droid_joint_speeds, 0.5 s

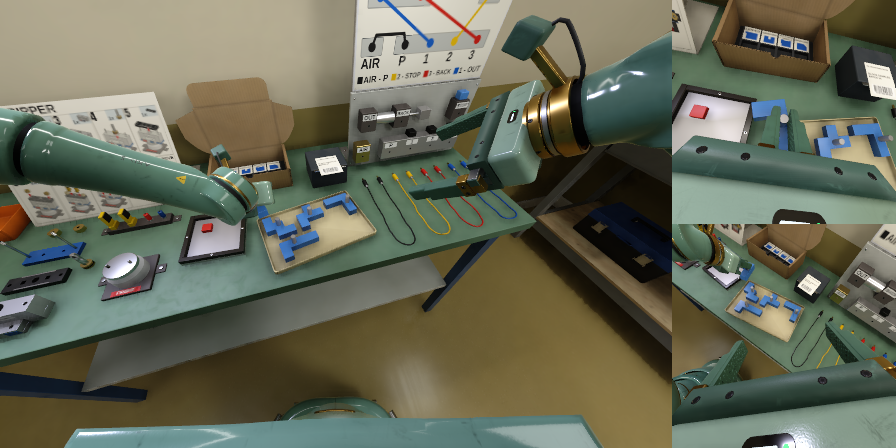R joints 76 58 -40 137 -129 94 -21, 435 -153 304, 54 51 -67, 82 -48 29, 110. L joints 116 34 -130 116 59 -79 -43, 570 192 116, 74 13 -66, 18 -98 1, 12. Torso joints 316. Base. Camera 152 -2 498, 64 -1 -76, -2 -100 0

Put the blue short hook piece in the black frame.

[0.01, 0.00, 0.00, 0.00, 0.00, 0.00, 0.00, 0.00, -0.13, -0.03, 0.15, -0.39, 0.76, -0.73, 0.65, 1.00, -0.002, 0.000, 0.000, 0.000]
